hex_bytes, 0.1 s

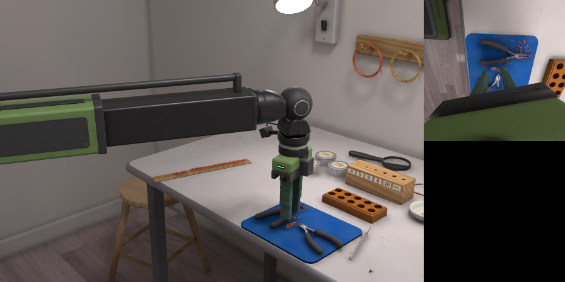R 172 566 1030, 0 100 0, 57 0 82, 33. Camera 616, -1 36 93, 100 2 0

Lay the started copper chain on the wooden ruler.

8017FF82F800800800B38
